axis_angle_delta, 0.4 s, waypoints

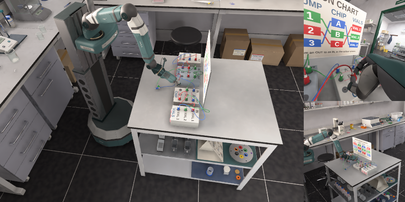R 697 -10 111, 47 35 -81, 80 -57 22, 2, tips 18 34 106, 18 57 108, 6 45 63. Base. Camera 1007 -1030 1173, -30 58 -76, 91 41 -5

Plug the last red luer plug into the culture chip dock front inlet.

position: 1.8 1.4 -2.8; rotation: 0.87 -0.22 -0.44 17.0; gripper: 0.0; thumb: 0.1 1.0 -0.5; index: 0.1 -0.9 -0.5; middle: 0.0 0.0 0.0
base: 0.0 0.0 0.0
